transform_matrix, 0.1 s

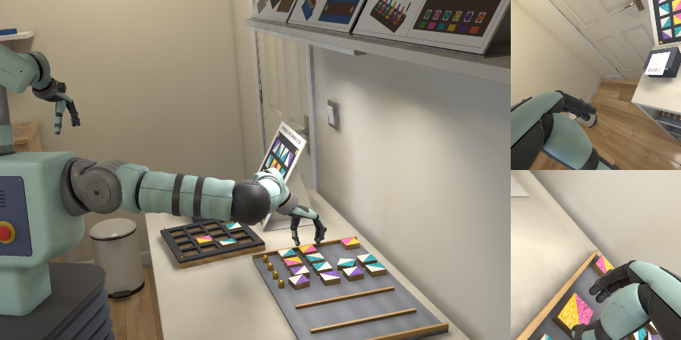R 416 -595 51, 0 -1 -100, 47 -88 1, 41, tips 13 13 105, 18 66 106, 4 66 106. L 402 54 379, -1 0 -100, -100 0 1, 81, tips 13 10 103, 18 -89 104, 3 -90 105. Base. Camera -1067 -868 717, 92 25 -29, 24 -97 -8
right matrix: 0.882 0.471 0.001 0.416 0.471 -0.882 -0.009 -0.595 -0.004 0.009 -1.000 0.051; gripper: 0.041; thumb: 0.013 0.013 0.105; index: 0.018 0.066 0.106; middle: 0.004 0.066 0.106
left matrix: 0.001 -1.000 -0.005 0.402 -1.000 -0.001 0.003 0.054 -0.003 0.005 -1.000 0.379; gripper: 0.081; thumb: 0.013 0.010 0.103; index: 0.018 -0.089 0.104; middle: 0.003 -0.090 0.105
base: 0.000 0.000 0.000

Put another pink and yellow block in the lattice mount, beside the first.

right matrix: 0.886 0.463 -0.005 0.416 0.463 -0.886 -0.001 -0.594 -0.005 -0.001 -1.000 0.042; gripper: 0.045; thumb: 0.013 0.011 0.105; index: 0.018 0.068 0.106; middle: 0.004 0.068 0.106
